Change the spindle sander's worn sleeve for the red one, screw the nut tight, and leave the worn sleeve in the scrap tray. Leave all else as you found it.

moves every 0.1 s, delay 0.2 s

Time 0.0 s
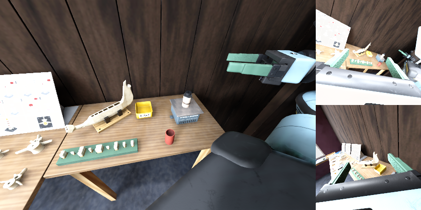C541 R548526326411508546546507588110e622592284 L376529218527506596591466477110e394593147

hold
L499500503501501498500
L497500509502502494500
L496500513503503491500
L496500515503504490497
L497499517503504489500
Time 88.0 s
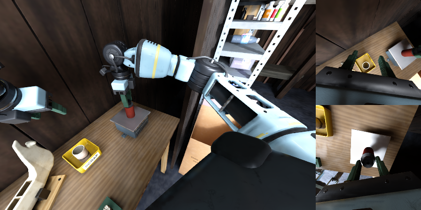C541 R464581347501600500508500600042e539540334 L412562311483584552595500531061e381539222

R500500500500444501500e502498500
R500500500500445500500
R500500500500445500500
R500501500500444500500
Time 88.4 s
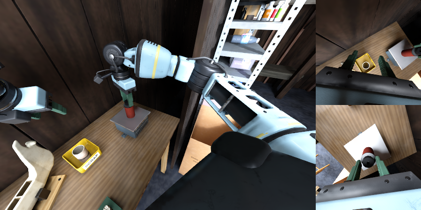C541 R464581347501600500424501565042e539541334 L412562311483584552595500531061e381539222

R500500501500445501500
R500500500500445501500
R500500500500445500500
R500500500500444500500
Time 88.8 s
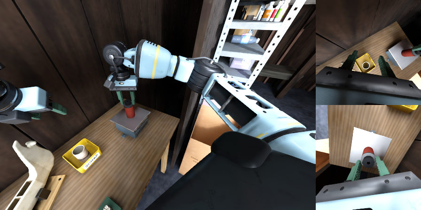C541 R464582347501600500401501489042e539541334 L412562311483584552595500531061e381539222

R500500500500448500460
R500500500500466500460
R500500500500485500463
hold
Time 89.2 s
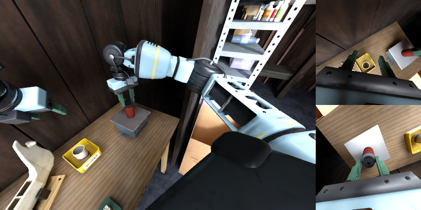C541 R464582347502600500440501420036e538542334 L412562311483584552595500531061e381539222

R501500501500499500500
hold
hold
hold
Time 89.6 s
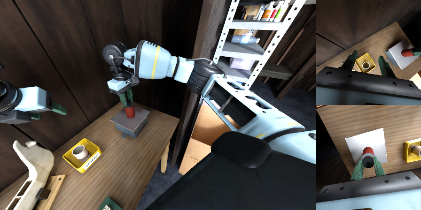C541 R464582347502600499452500413029e538542334 L412562311483584552595500531061e381539222

hold
R501500501500524500500
R501500501500547500500
R501500501500555500500
R501500501500556499500e501496500
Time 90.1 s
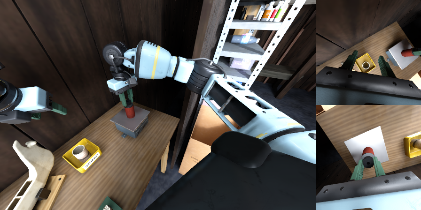C541 R464582347501600499433501426029e538542334 L412562311483584552595500531061e381539222

R501500501500557499500
R501500501500557499500
R501500501500557499500
R501500501500557499500
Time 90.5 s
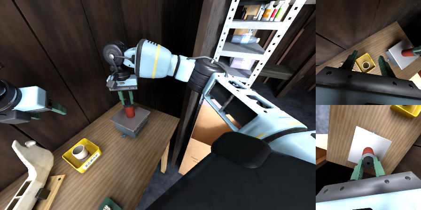C541 R464581347501600500401501488029e539540334 L413561311483584552595500531061e381539222

R501500501500557499500
R501500501499557499500
R501500501499557499500
R501500501499556499500
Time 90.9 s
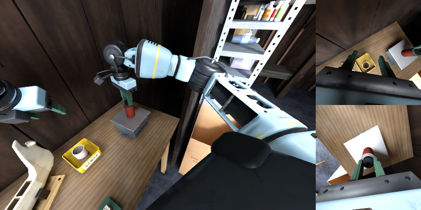C541 R464581347501600500432500573029e539540335 L413561311483584552595500531061e381539222

R501500501499556499500
R501500501499557499500
R501500501499557499500e500495499
R500500501499557499500
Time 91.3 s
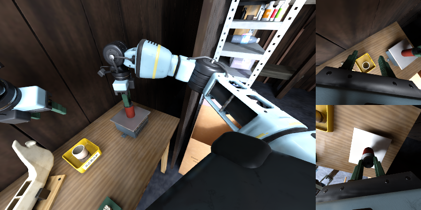C541 R464581347501600501507499600029e539540335 L413561311483584552595500531061e381539222

R500500501499557499500
R500500501499557500500
R501500501499557500500
R501500501499557500500
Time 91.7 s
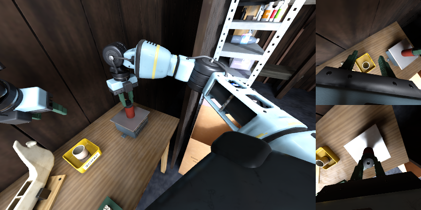C541 R464582347501600500572499570029e539540335 L412562311483584552595500531061e380539222

R501500501499556500500
R500500501499556500500
R500500501499557500500
R501500501500557499500
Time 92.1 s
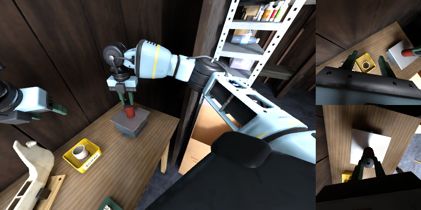C541 R464582347501600500599499484029e539540335 L412562311483584552595500531061e381539222

R501500501500557499500
R501500501499553499513
R501500501499536499500
R501500501500516499500
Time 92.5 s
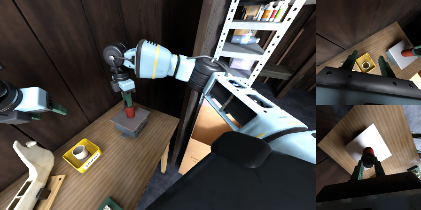C541 R464582347501600500555500417029e539540335 L412562311483584552595500531061e380539222

R500500500500505500500
hold
hold
hold
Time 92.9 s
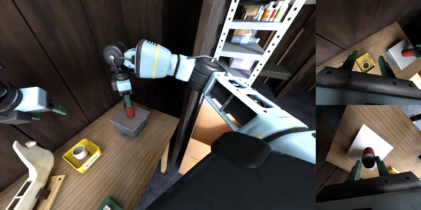C541 R464582347501600500534500406042e539540334 L412562311483584552595500531061e380539222

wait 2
R500500500500477500500e500497500
R500500500500454500500
R500499500500445500500
R500499500500445500500
R500501500500445501500
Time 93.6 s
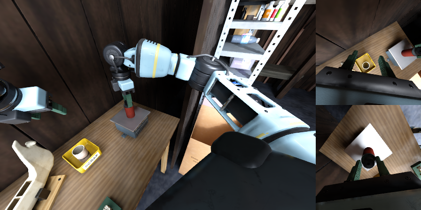C541 R464582347501600500555499416042e539539334 L412562311483584552595500531061e380539222

R499500500500444501500
R500500500500444500500
R500500500500445500500
R500500500500445501500
